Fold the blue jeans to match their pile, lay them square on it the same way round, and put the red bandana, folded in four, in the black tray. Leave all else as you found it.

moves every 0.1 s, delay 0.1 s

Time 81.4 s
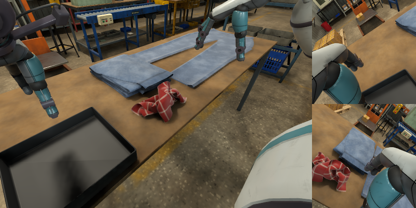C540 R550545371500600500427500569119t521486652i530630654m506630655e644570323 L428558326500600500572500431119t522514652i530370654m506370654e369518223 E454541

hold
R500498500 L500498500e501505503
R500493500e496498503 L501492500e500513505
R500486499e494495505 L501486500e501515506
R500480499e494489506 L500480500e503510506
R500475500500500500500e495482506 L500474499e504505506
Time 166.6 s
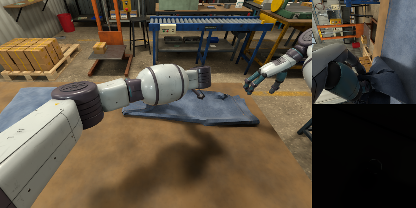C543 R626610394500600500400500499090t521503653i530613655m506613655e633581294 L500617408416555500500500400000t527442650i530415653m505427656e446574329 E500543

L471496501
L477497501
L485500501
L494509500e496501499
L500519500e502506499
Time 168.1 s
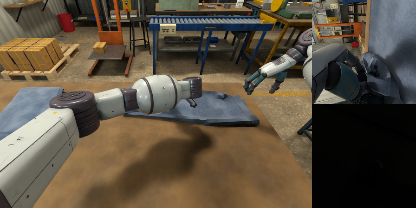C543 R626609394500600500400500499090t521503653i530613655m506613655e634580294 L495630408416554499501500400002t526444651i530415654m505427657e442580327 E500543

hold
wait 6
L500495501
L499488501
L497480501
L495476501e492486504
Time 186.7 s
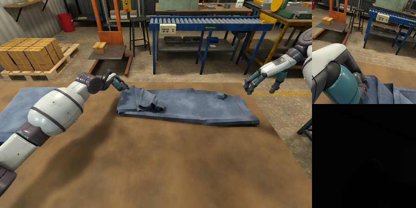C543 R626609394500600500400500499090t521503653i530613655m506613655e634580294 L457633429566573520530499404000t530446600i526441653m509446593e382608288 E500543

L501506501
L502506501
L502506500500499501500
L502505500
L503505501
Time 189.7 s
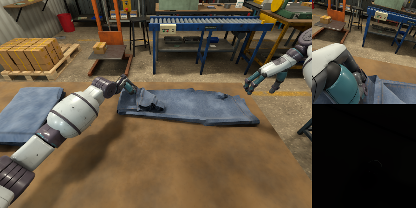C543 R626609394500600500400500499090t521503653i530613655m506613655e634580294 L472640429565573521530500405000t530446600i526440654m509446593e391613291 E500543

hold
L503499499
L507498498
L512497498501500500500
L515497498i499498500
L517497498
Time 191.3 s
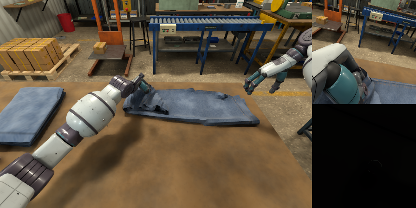C543 R626609394500600500400500499090t521503653i530613655m506613655e634580294 L493636428565573521530500405000t530445600i525438654m509446593e403617295 E500543

L517500499i500504499
L515500500
L510500500i500502499
L505500500
hold
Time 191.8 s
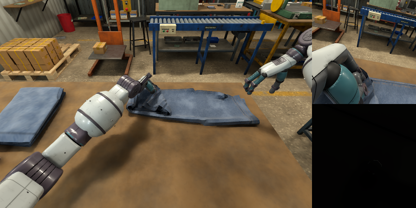C543 R626609394500600500400500499090t521503653i530613655m506613655e634580294 L501636427565573521530500405000t530446600i526441653m509446593e409618296 E500543

hold
Li499500500
Li500499500
L499501501
L496503501500501500500
L492505502
L488506502i499499500
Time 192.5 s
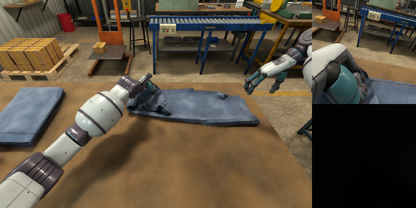C543 R626609394500600500400500499090t521503653i530613655m506613655e634580294 L501637428565573521530501405000t530446600i526441653m509446593e409618296 E500543

L484506502e489496498
L482504502i499498500
L480502502i500498501
L481502501
L480501501i500499500
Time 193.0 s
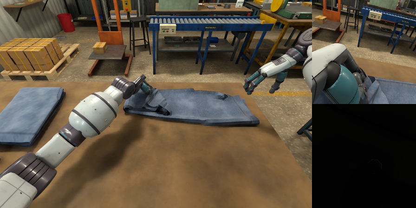C543 R626609394500600500400500499090t521503653i530613655m506613655e634580294 L493639429565573521530501404000t530446600i526441653m509446593e404617295 E500543

L481500501
L481500501
L480501501
L480501501
L481501501
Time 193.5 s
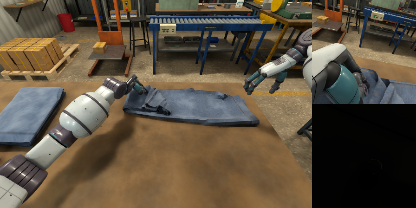C543 R626609394500600500400500499090t521503653i530613655m506613655e634581294 L483639429565573521530501405000t530446600i526441653m509446593e398616293 E500543

L483500501
L487500500
L492499500
hold
hold
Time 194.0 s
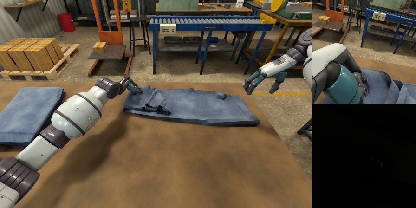C543 R626609394500600500400500499090t521503653i530613655m506613655e634580294 L476640429565573521530501404000t530446600i526441653m509446593e394615291 E500543

hold
hold
L499498496e494497499
L498497491499500500500
L497495485
L497495480
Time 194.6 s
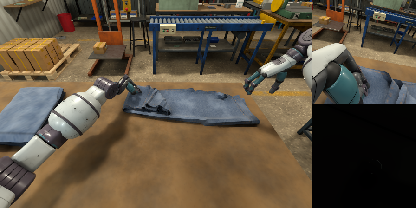C543 R626609394500600500400500499090t521503653i530613655m506613655e634580294 L475639427565573520530500405000t530446600i526441653m509446593e392614290 E500543

L497495477
L496496475
L497498473
L496501472
L498503472
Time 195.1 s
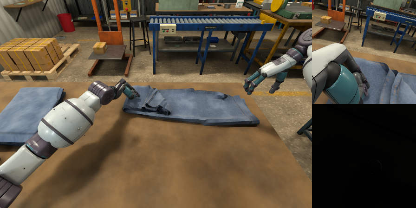C543 R626609394500600500400500499090t521503653i530613655m506613655e634580294 L473637415565573520530500405000t530446600i526441653m509446593e385616282 E500543

L498504474e486503482
L500505478e489502486
L502507484
L504509490
L506509494
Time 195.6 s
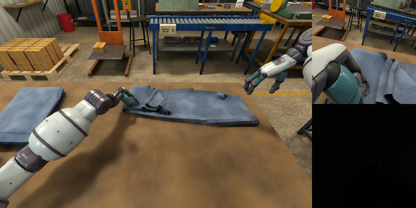C543 R626609394500600500400500499090t521503653i530613655m506613655e634580294 L473639403565573520530500405000t530446600i526441653m509446593e379618274 E500543

L505506498
hold
L500501500
Li499498501
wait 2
Li500499500
L503501501
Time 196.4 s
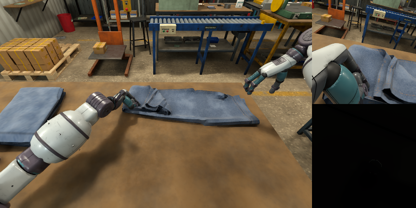C543 R626609394500600500400500499090t521503653i530613655m506613655e634580294 L474641402565573520530500404000t530446600i526440654m509446593e380620273 E500543

L505501501
L506500501
L506500501
L507500501i499498501
L507501501
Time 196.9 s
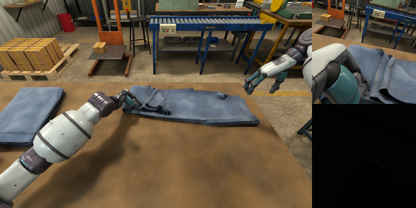C543 R626609394500600500400500499090t521503653i530613655m506613655e634580294 L477641403565573520530500404000t530446600i526441654m509446593e382621274 E500543

L507500502
L506500502
L506500501i499500500
L506501501i500501500
L507501501
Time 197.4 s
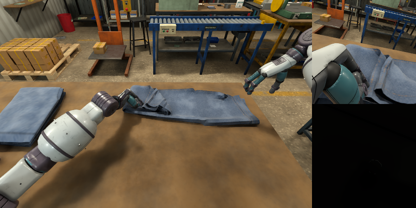C543 R626609394500600500400500499090t521503653i530613655m506613655e634580294 L480641403565573520530500404000t530445600i526439654m509446593e384621275 E500543

L507500502
L507500502
L507500501
L506501501
L506500501
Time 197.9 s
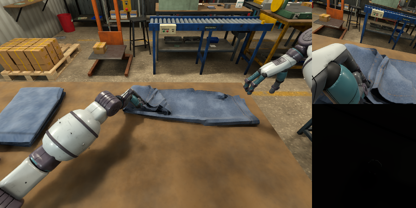C543 R626609394500600500400500499090t521503653i530613655m506613655e634580294 L483641404565573520530500404000t530445600i526440654m509446593e387622276 E500543

L506500502i500501500
L507501501
L507501501
L507501501
L506500502e503499504
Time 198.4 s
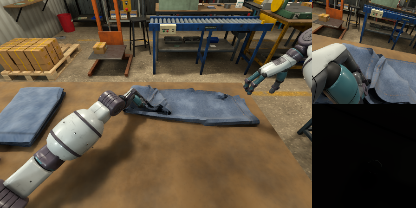C543 R626609394500600500400500499090t521503653i530613655m506613655e634580294 L486641405565573520530500404000t530446600i526440654m509446593e389623277 E500543

L506501501e503499504
L506500501
L506501501500499500500
hold
hold
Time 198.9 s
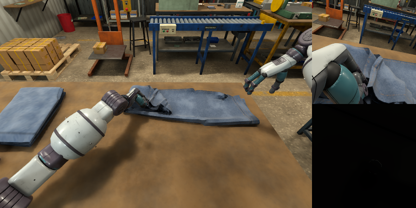C543 R626609394500600500400500499090t521503653i530613655m506613655e634580294 L489641405565573520530500405000t530446600i526441654m509446593e391624279 E500543

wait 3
Li500499500
hold
L501500500
L502497500
L503494501i499498501
L504491502
L506489502500501500500i500499500
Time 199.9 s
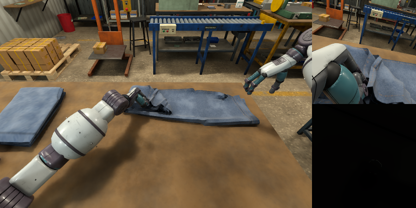C543 R626609394500600500400500499090t521503653i530613655m506613655e634580294 L490640405565573521530500405000t530446600i526441654m509446593e392624279 E500543

L507486502
L507486503i500501500
L508486503i500502500
L508487503
L508487504i500501500
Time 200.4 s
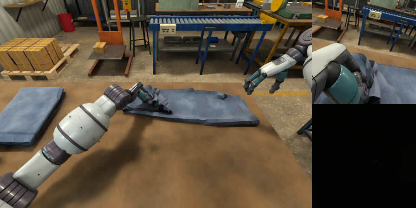C543 R626609394500600500400500499090t521503653i530613655m506613655e634580294 L493634407565573520530500404000t530445600i526440654m509446593e394622283 E500543

L508489504
L507491503
L504494502
L502497502e499496503
hold
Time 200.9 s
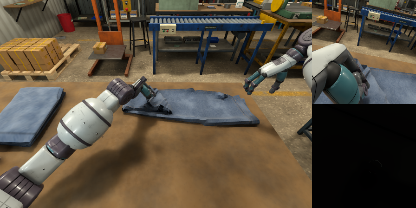C543 R626609394500600500400500499090t521503653i530613655m506613655e633580294 L496629408565573520530500404000t530446600i526440654m509446593e397621286 E500543

hold
hold
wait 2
L494495497
L488490493
L480485487
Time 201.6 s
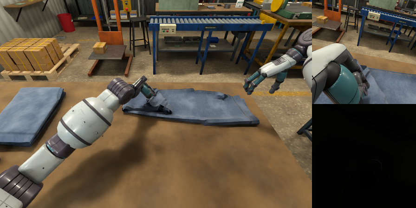C543 R626610394500600500400500499090t521503653i530613655m506613655e633581294 L496628408565573520530500404000t530445600i526440654m509446593e396620286 E500543

L477483483501500500500
L473484479
L472487476
L472491474e468492479
L473495473e468491476
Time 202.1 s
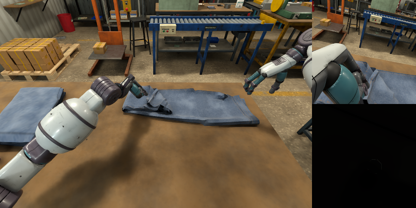C543 R626610394500600500400500499090t521503653i530613655m506613655e634581294 L484621399565573521530501405000t530445600i526440654m509446593e384618279 E500543

L475497472
L477497472
L482499476
L487500482499500500500
L494501490
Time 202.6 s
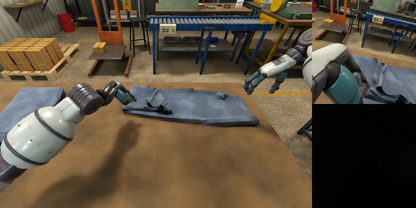C543 R626610394500600500400500499090t521503653i530613655m506613655e634581294 L472619386565573522530501405000t530445600i526440654m509446593e370615267 E500543

hold
L500499500
hold
hold
hold
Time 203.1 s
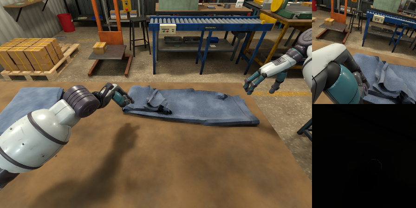C543 R626610394500600500400500499090t521503653i530613655m506613655e633581294 L470619383565573521530500405000t530445600i526440654m509446593e368614264 E500543

R491499500t500501500i500498500m500498500e506496496 L495499499
R481498500500502500500t500505500i500495500m500495500e508497493 L490497498
R469497500500503500500e505504493 L484495497
R460496500500504500500m500499500e499510495 L480493495
R453497500500504501500t501513500i500491500m500496499 L476494494
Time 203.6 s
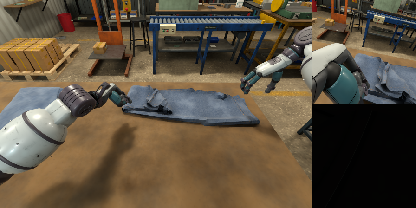C543 R619609394500600500400500502083t521506653i530609654m506609655e635580292 L467617382565573521530501405000t530445600i526440654m509446593e365612263 E500543

R451496500501504501500t500501500i500499500m500499500 L475492495
R450498499500504501500i500501500 L475494495
R450499499500505501500 L476493495e480482487
R450498500500505501500m500501500 L476493495
R450499500500505501500 L476493494
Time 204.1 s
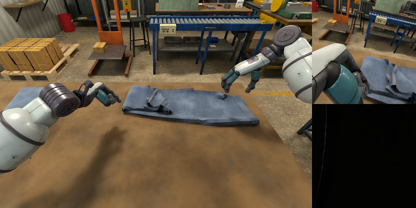C543 R595607394501600500400501509078t521509653i530607655m506608654e632587292 L455614379565573521530500405000t530445600i526440654m509446593e356605256 E500543

R449499500500504501500 L476494494
R450500500500504500500e488509506 L476495494
R450500500501505500500e487508507 L477495495
R451500500501505501500e486508507 L477496495
R450500501500505501500 L477496495
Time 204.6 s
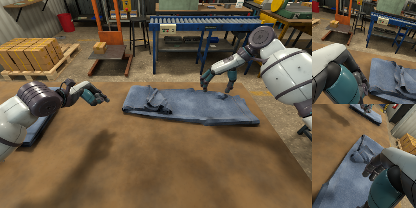C543 R569607394501600500402501518079t521508653i530608655m506608654e626592294 L443611376565573521530500405000t530445600i526440654m509446593e348596249 E500543

R449502501500506501500 L478496494
R448503503500506500500 L477496494
R447505505501506500500 L477497493
R446506507501507501500 L477496494
R446509508501507501500 L478497493
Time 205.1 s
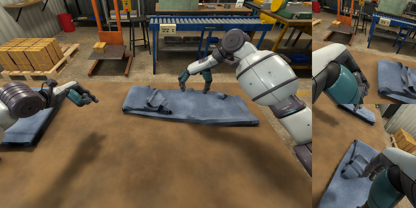C543 R543608395501600500404501528079t521508653i530608655m506608654e615597300 L431609374565573521530501405000t530445600i526440654m509446593e341587241 E500543

R448511508500507500500 L478497494
R451513508500507500500 L479498495
R455515507501507500500 L481498496
R460517506501506500500 L483499497
R467522504501504500500 L486499499
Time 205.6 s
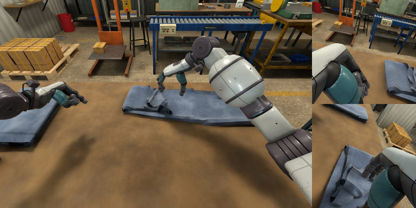C543 R518614399500600499408501539079t521508653i530608655m506608654e601601306 L421608371565573521530500405000t530445600i526440654m509446593e335577234 E500543

R474527502 L490500500
R482529501 L493500500
R488524501 L496500500
R495514501 L498500500
hold
